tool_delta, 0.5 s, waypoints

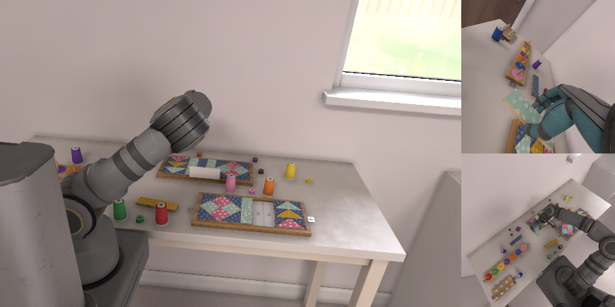R -191 473 890, -3 100 1, -88 -4 47, 28, tips 13 18 104, 20 59 105, 6 59 105. Base. Camera 567, 3 46 89, 100 -7 0

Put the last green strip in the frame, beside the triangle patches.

R474420496495497574485t500504499i500499500m500497499 B500500500
